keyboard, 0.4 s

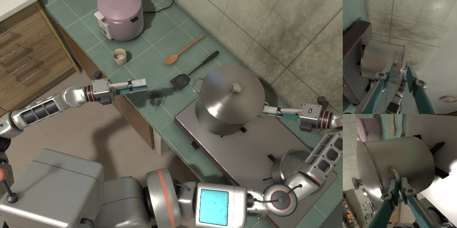R 407 897 339, -77 53 36, 49 85 -19, 7. L -79 891 435, 98 0 20, 0 -100 0, 32. Camera 1195, 4 94 34, 100 -4 0

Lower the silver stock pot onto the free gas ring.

R> d28 f1 s1 i2 e3 l1 x7
